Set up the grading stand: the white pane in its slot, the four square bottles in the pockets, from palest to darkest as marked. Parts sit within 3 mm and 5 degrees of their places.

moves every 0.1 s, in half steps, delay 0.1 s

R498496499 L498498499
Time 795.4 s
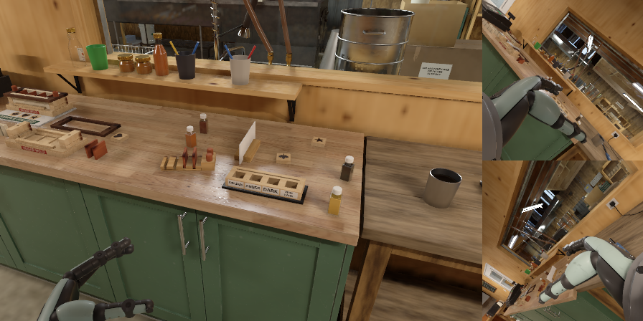C531 R641565329410490542542504591080t513490603i518589604m503590605e657606227 L465578313587495549549501413081t513510603i518411604m503411605e449615207

B501501499
B503503498
B507507496
B510510494
B513514493
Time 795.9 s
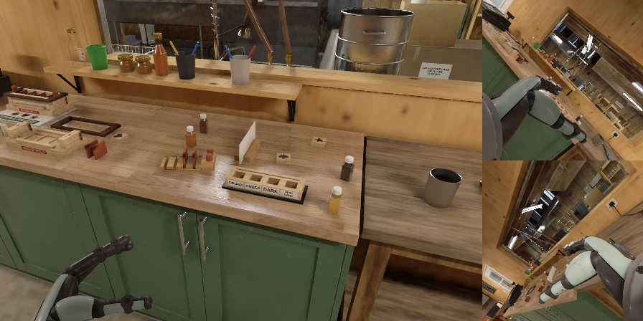C531 R640565329410490543543504590080t513490603i518589604m503590605e655606227 L465577314588496548548501412081t513510603i518411604m503411605e447615209

B517517491
B520520488
B523523486
B526526485
B529529484
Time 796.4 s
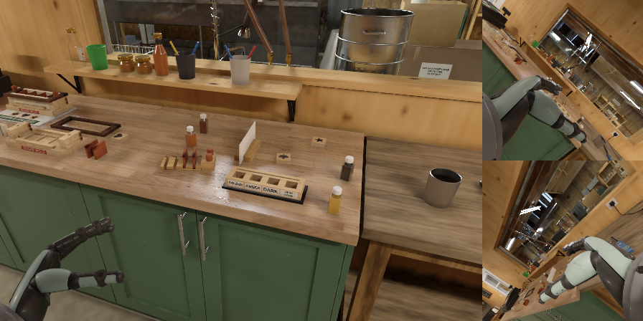C531 R630565331412490547546504588080t513490603i518589604m503590605e642606228 L454577324590495544544501410081t513510603i518411604m503411605e433615218

B532531482
B535534480
B537537479
R496498502 B539539478
B542541476
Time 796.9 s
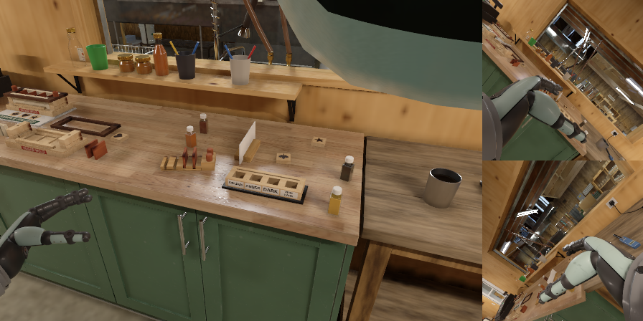C531 R614565335416490553553504585080t513490603i518589604m503590605e619606232 L438577342593495537537501407081t513510603i518411604m503411605e410615237

B544543475
B546544474
B547546473
B548547472
B550548472
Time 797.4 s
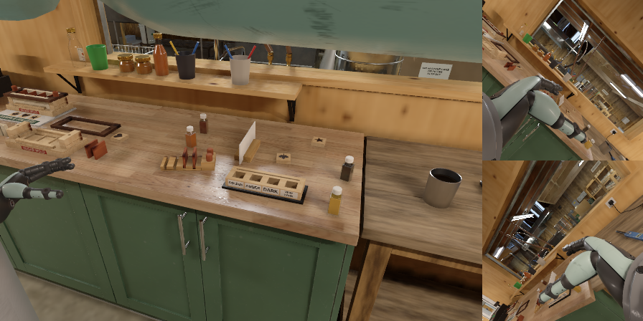C531 R593565342422490561561504579080t513490603i518589604m503590605e589606239 L419578367596495527527501404081t513510603i518411604m503411605e381615264

B551549471
B552551471
B552551471
B553551470
B553551470
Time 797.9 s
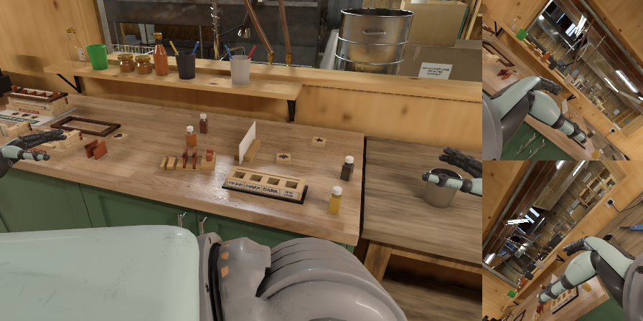C531 R571565353429490570570504572080t513490603i518589604m503590605e555606251 L400578397599495516516501401081t513510603i518411604m503411605e352615300

B553551470
B552550470
B551549471
B551549471
B549548472
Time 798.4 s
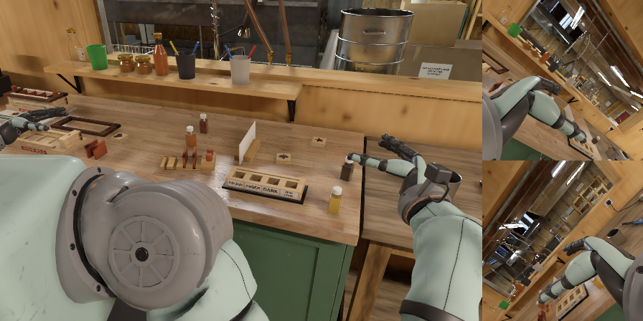C531 R548565368438490578578504562080t513490603i518589604m503590605e516606270 L384578434600495504504501400081t513510603i518411604m503411605e321615347

B548547473
B547546474
B545544474
B543542475
B541540477
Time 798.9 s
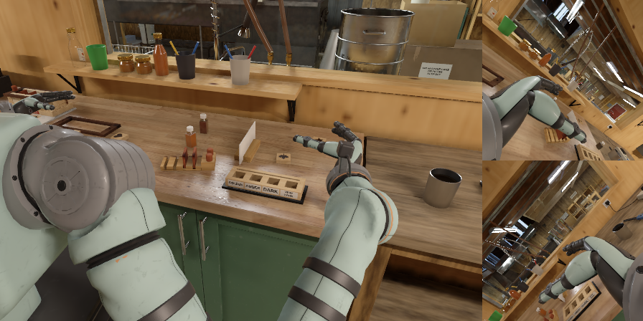C531 R530565383447491584584504554080t513490603i518589604m503590605e489606288 L374578465600495494494501400081t513510603i518411604m503411605e303615384

L503496497 B538538478
B536536479
B534533481
B531530483
B528528484
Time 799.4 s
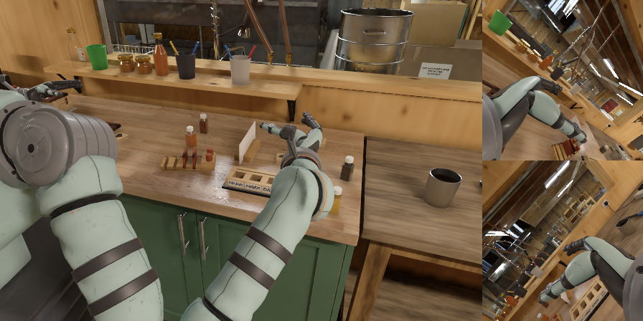C531 R518565395453491588588504547080t513490603i518589604m503590605e469606304 L369578489599495486486501401081t513510603i518411604m503411605e292615414

B525525485
B522522487
B519519489
B516516491
B512512493
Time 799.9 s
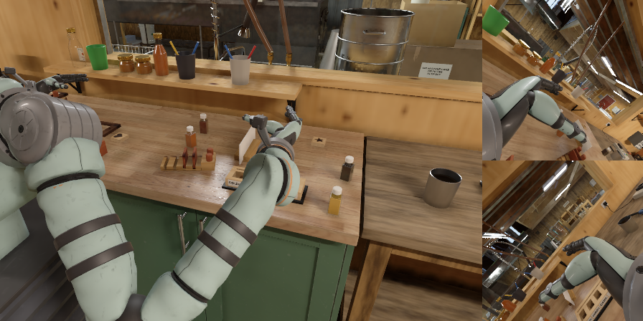C531 R512565402457491590590504543080t513490603i518589604m503590605e460606313 L367578502598495481481501402081t513510603i518411604m503411605e287615430

B509509495
B506506497
hold
hold
hold
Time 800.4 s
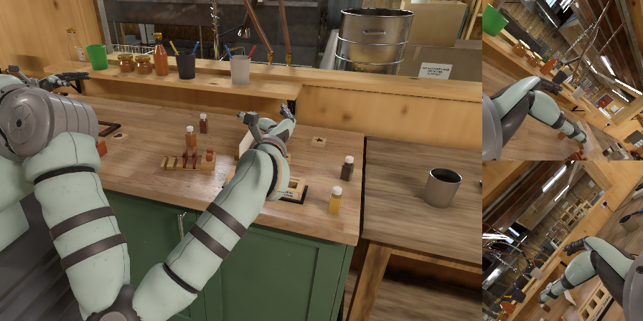C531 R510565405459491591591504542080t513490603i518589604m503590605e456606317 L366578507598495480480501402081t513510603i518411604m503411605e285615437

R500502497e501498493 L500502497e489496504
R499514502e502496481 L499516502e466494511
R497530503e503504477 L497534503e450498516
R497542503e500518482 L497544503e453508516
R499546502e499526489 L496546502e462512515
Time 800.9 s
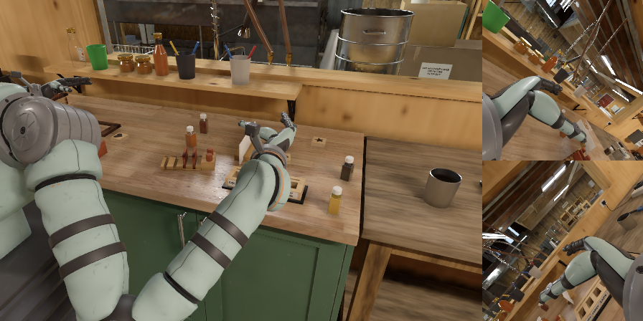C531 R510571405459491590591504542080t513490603i518589604m503590605e456606314 L367584506598495480480501402081t513510603i518411604m503411605e278614438

R498542499e498528493 L498542499e466512513
R500530497e501526493 L500530497e469510516
R500512497e504516493 L498512499e472498518
L498498499e481490513
R497496497
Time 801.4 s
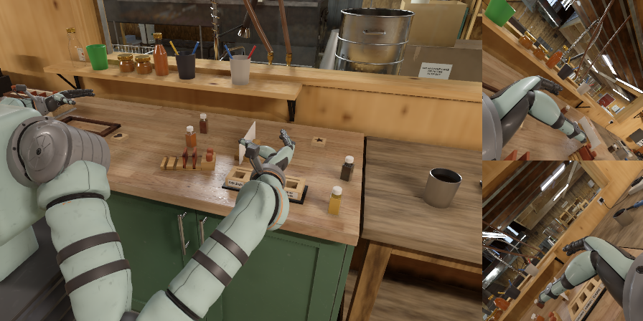C531 R510580405459491590591504542080t513490603i518589604m503590605e456613311 L366592507598495480480501402081t513510603i518411604m503411605e268616444

hold
hold
hold
R499498502
R496502512499496504500
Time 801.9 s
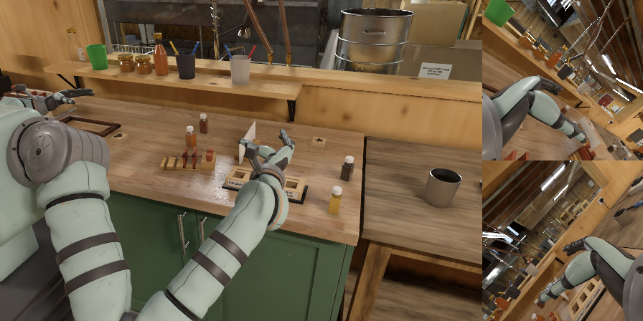C531 R510580404459490590591504542080t513490603i518589604m503590605e456613311 L366592506598495480480501402081t513510603i518411604m503411605e268616444

R489506527498492509500e514508514
R480510543494486513500e521516528 L498498499
R472514560492480516500e532516537
R464516579487478516500e544518551
R460510596483478512500e555522568
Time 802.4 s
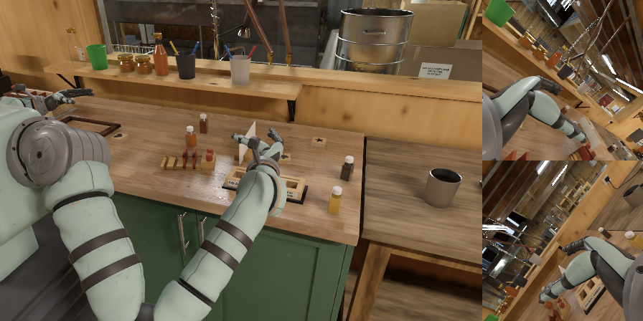C531 R503583419447490584582518554080t513490603i518589604m503590605e463617320 L366592506598495480480501402081t513510603i518411604m503411605e268616443

R462496603483480499500e563516585
R467480604485484480500e565510597
R472458604491490464500e566500608
R479438599495496452500e567490617
R484424595498502442500e561480625
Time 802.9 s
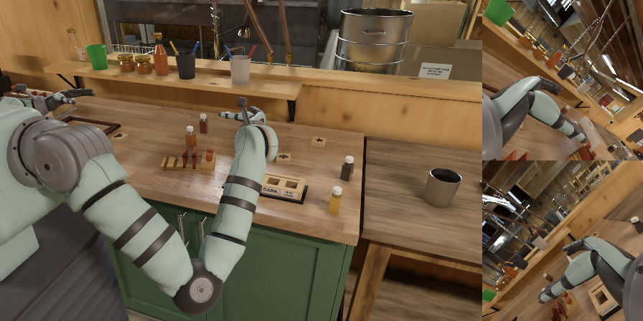C531 R496579445436509577577511563080t513490603i518589604m503590605e478619341 L366592507598495480480501402081t513510603i518411604m503411605e268616443

R486424597498512436500e548474632
R483442603496520429500e524482641
R471476611491526426500e492500649
R453502611487528427500e460516648
R431508601486528432500e432524641
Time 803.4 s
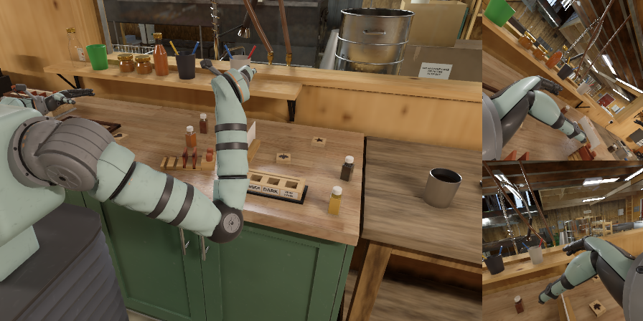C531 R491568475466547581578465552080t513489603i518589604m503590605e487615378 L366592507598495480480501402081t513510603i518411604m503411605e268616443

R413498581487532440500e409524637
R417478551488540454500e388516634
R446466510490552481500e376504623
R487478469490560515500e378494599
R518506443490562541500e391488571
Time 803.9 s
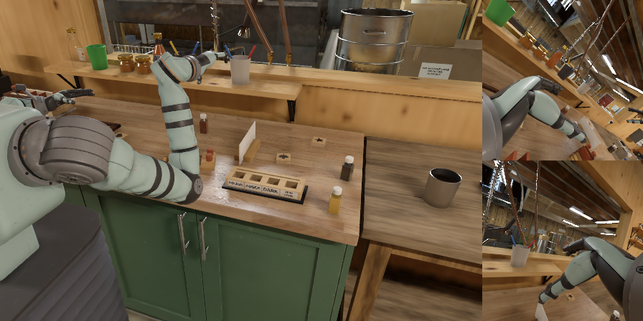C531 R476565489517562576577443529080t513489603i518589604m503590605e462619415 L366592507598495480480501402081t513510603i518411604m503411605e268616443

R533532431488560550500e408486549
R533550428485554550500e423488535
R523558434484548549500e433488525
R511554442484540541500e444488519
R502546450483532533500e456490513
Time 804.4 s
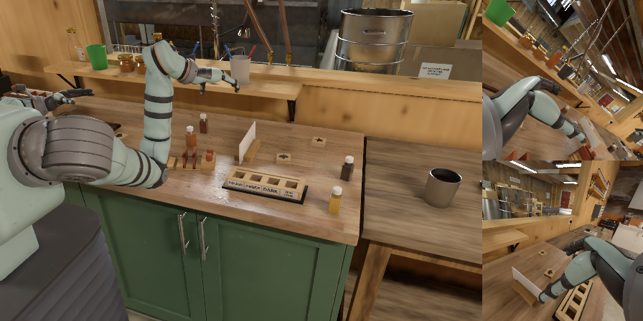C531 R483577471519579559598485488080t513489603i518589604m503590605e438616428 L366592507598495480480501402081t513510603i518411604m503411605e268616443

R499536460485524524500e467492509
R500524472487518516500e477494507
R500512484492510509500e487496503
R501504493
R501500496
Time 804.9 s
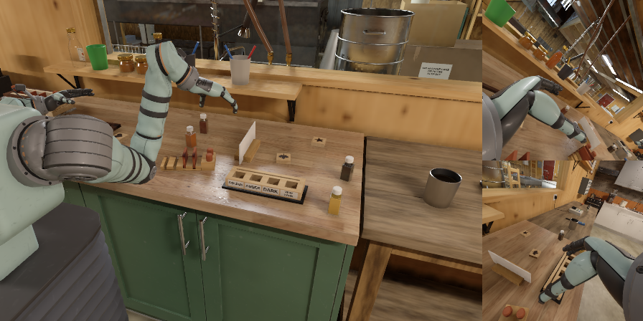C531 R482584463514586548596500472080t513489603i518589604m503590605e429614431 L366592507598495480480501402081t513510603i518411604m503411605e268616443

hold
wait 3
R501496496
hold
hold
R507508513
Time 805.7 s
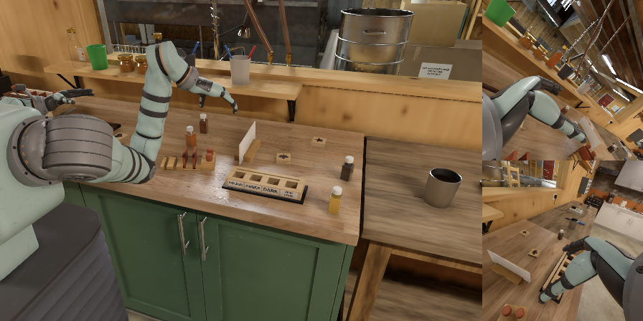C531 R482584463514587548596500472080t513489603i518589604m503590605e429614431 L366592507598495480480501402081t513510603i518411604m503411605e268616443

R515520533e531516487
R521532550e549520481
R525540561e549518481
R525542567e545510483
R527544568
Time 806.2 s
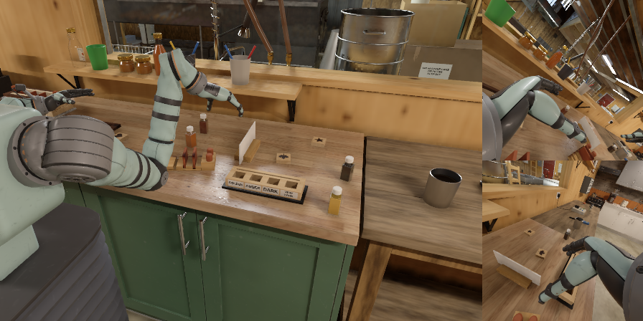C531 R487594478514587547596500472080t513489603i518589604m503590605e440618427 L366592507598495480480501402081t513510603i518411604m503411605e268616443

R526542570
R524542569
R525542567
R524542569e543482501
R524542569
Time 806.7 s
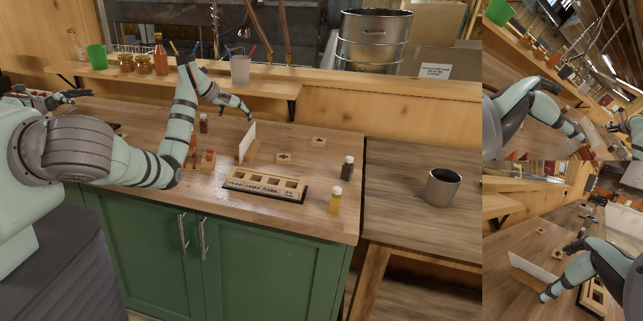C531 R494605496514587547596500472080t513489603i518589604m503590605e447616426 L366592507598495480480501402081t513510603i518411604m503411605e268616443

R525540561
R519528546
R513518531
R506506515
hold
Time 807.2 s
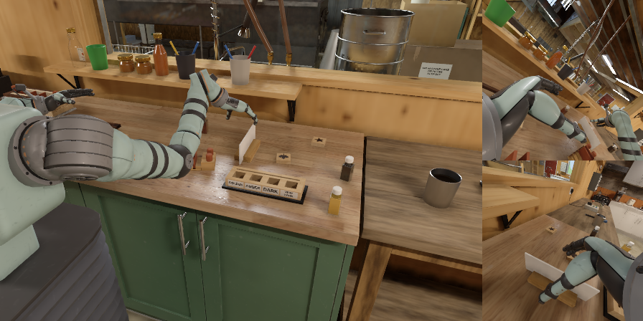C531 R499614510514587547596500472080t513489603i518589604m503590605e455608429 L366592507598495480480501402081t513510603i518411604m503411605e268616443

hold
hold
R501498498
hold
R503498497t500502501i500498501m500497500
R509506492t500508501i500492501m500492500
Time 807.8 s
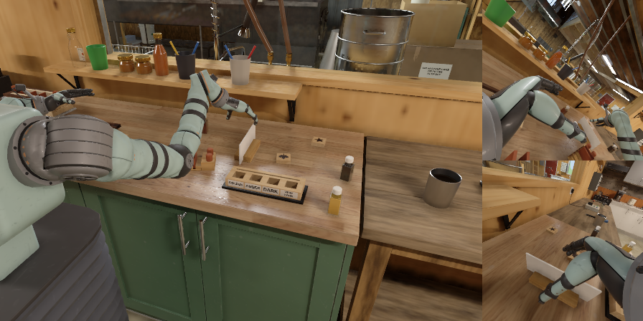C531 R499614510514587548596500472080t513489603i518589604m503590605e455609429 L366592507598495480480501402081t513510603i518411604m503411605e268616443

R519518487500502500500t500511501i500489501m500488500
R524526486t500512500i500488500m500488500
R524532486500502500500t500512500i500489500m500488500
R517534488t500512500i500489500m500488500
R509532492t500513500i500488500m500488500
